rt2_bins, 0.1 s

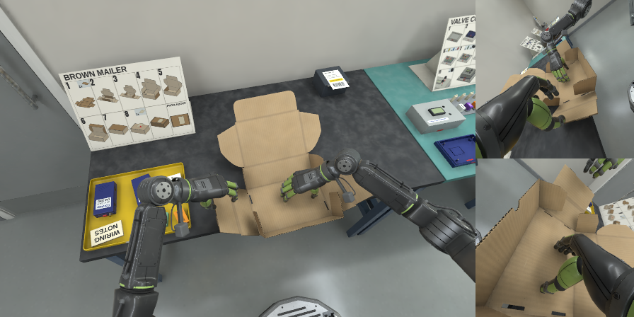R 519 -34 17, 1 1 -100, 13 99 1, 85, tips 15 -3 125, 21 96 125, 4 97 125, -12 97 122, -28 97 106. L 502 234 158, 5 -22 -97, -19 96 -22, 45, tips 15 -17 124, 24 -77 126, 6 -77 126, -10 -40 66, -21 -39 60. Base. Camera 198 252 848, 53 -11 -84, -22 -97 -1

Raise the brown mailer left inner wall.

0 128 128 128 128 128 128 24 128 128 128 128 128 128 128 128 128 128 128 128 128 128 128 141 116 128 136 129 121 134 128 128 128 128 128 128 128 128 128 128 128 128 128 128 128 128 128 128
